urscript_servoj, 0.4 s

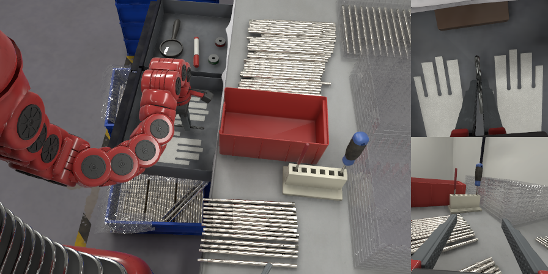R joints -30 3 28 18 -39 15 -90, 630 49 798, 46 88 -7, 89 -46 3, 80. L joints 80 5 -31 25 -58 -37 92, 348 517 626, 11 0 -99, 0 -100 0, 8. Torso joints 543. Camera 492 -147 1642, -7 52 -85, 99 12 0
servoj([-0.5316, 0.0507, 0.4877, 0.3154, -0.6864, 0.2703, -1.5712]) # right
rq_move(0) # right
servoj([1.4008, 0.0915, -0.5387, 0.4370, -1.0146, -0.6413, 1.6124]) # left
rq_move(231) # left
set_torso([0.543])

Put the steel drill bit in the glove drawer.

servoj([1.4237, 0.0840, -0.5332, 0.4253, -0.9930, -0.6265, 1.6277]) # left
rq_move(254) # left
